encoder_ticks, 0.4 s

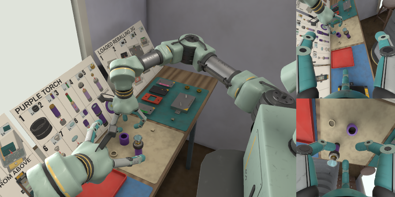R joints 100 45 -98 100 -117 108 -41, 507 -244 119, -1 0 -100, -48 -88 0, 51, tips 0 -34 134, 29 17 134, -29 16 134. L joints 72 32 -41 110 -104 97 -133, 450 22 282, -3 -80 -60, -100 0 5, 142, tips 0 82 147, 71 -41 147, -71 -41 147. Torso joints 313. Camera 233 420 794, 22 -76 -61, -96 -27 -1
3191,2556,938,3180,717,3273,1577,51,0,-34,134,29,17,134,-29,16,134,2873,2417,1587,3297,861,3155,539,142,0,82,147,71,-41,147,-71,-41,147,313

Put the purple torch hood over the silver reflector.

3152,2547,874,3099,739,3161,1115,51,0,-33,134,29,17,134,-29,17,134,2873,2417,1587,3297,862,3155,539,142,0,82,147,71,-41,147,-71,-41,147,313
